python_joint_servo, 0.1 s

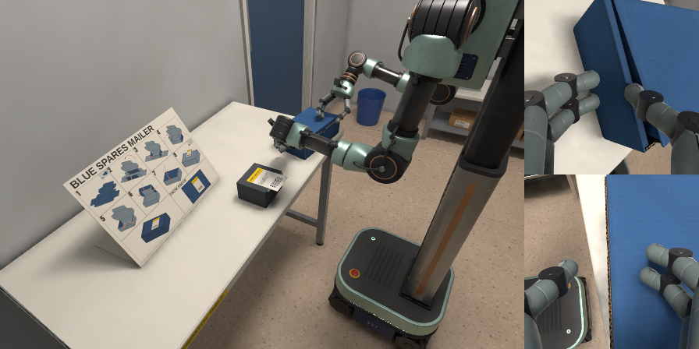R joints -5 -6 107 42 -94 12, 407 -40 116, 9 73 -67, 99 -13 0, 58, tips 0 -39 146, 12 38 147, -12 33 146. L joints -1 9 95 53 -73 69, 486 134 77, 32 -67 -67, -40 -74 54, 22, tips 0 20 146, 12 -19 146, -12 -18 146. Torso joints 810. Base. Camera -32 981 750, 47 -60 -64, -82 -57 -6
right.servo_j([-0.094, -0.102, 1.872, 0.727, -1.639, 0.217])
right.gripper.move(0.058)
right.move_thumb(0.000, -0.039, 0.146)
right.move_index(0.012, 0.038, 0.147)
right.move_middle(-0.012, 0.033, 0.146)
left.servo_j([-0.023, 0.163, 1.666, 0.924, -1.281, 1.201])
left.gripper.move(0.022)
left.move_thumb(0.000, 0.020, 0.146)
left.move_index(0.012, -0.019, 0.146)
left.move_middle(-0.012, -0.018, 0.146)
torso.move(0.810)
base.move(0.000, 0.000, 0.000)

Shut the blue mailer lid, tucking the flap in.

right.servo_j([-0.107, -0.101, 1.867, 0.736, -1.652, 0.227])
right.gripper.move(0.060)
right.move_middle(-0.012, 0.037, 0.146)
left.servo_j([-0.023, 0.156, 1.657, 0.907, -1.279, 1.196])
left.gripper.move(0.018)
left.move_thumb(0.000, 0.016, 0.144)
left.move_index(0.012, -0.018, 0.146)
left.move_middle(-0.012, -0.019, 0.146)
